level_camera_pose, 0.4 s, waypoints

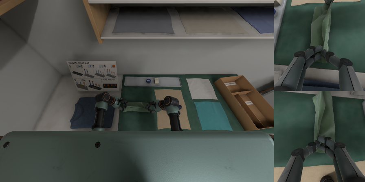R 98 734 254, -50 85 13, 0 -15 99, 0, tips 0 -6 146, 12 4 147, -12 4 147. L -95 724 278, 52 84 13, 1 15 -99, 0, tips 0 14 144, 12 0 145, -12 0 145. Base. Head 0 60. Camera 813, 0 87 50, 100 0 0
R524684314450585513500485599000t500500500i500500500m500500500 L476681320552584513501515401000t500500500i500500500m500500500 B500500500 E500500

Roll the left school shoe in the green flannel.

R524685311450585517500480598000t500526484i500478488m500480489 L476682316552584517501519402000t500478489i500516491m500517491 E499500
